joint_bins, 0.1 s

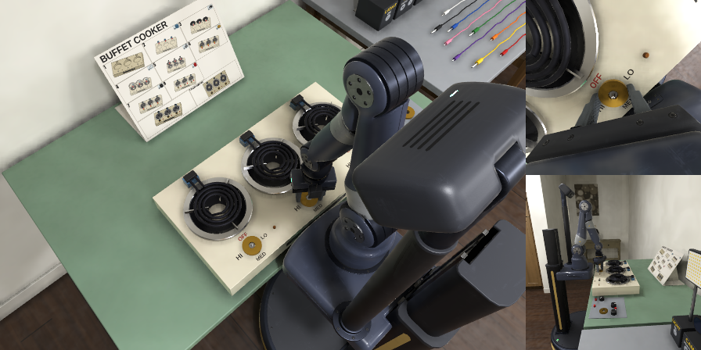R joints 4 19 140 1 20 31, 242 -12 90, 1 0 -100, -59 -81 -1, 51. Torso joints 530. Base. Camera -62 429 1118, 37 -33 -87, -66 -75 0

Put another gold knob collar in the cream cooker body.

128 128 128 128 128 128 97 128 128 128 128
